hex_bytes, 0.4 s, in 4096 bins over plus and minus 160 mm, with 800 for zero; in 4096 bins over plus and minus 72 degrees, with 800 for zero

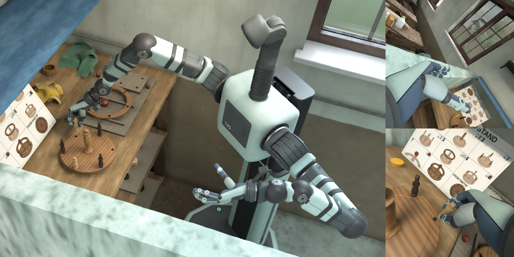R -339 1464 1404, -6 94 -32, -99 -2 11, 11, tips 12 28 104, 20 51 105, 5 51 105, -8 36 46. L 145 1107 878, -80 -10 59, 60 -25 76, 81, tips 13 10 103, 18 -89 104, 3 -89 105, -11 -90 102. Base. Camera 1553, 7 72 70, 100 -9 0

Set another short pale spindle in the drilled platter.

82381C87C800800800FFF800800800800800800800800800800800800800803804800800800000800800800800800800800800800800800800800800800
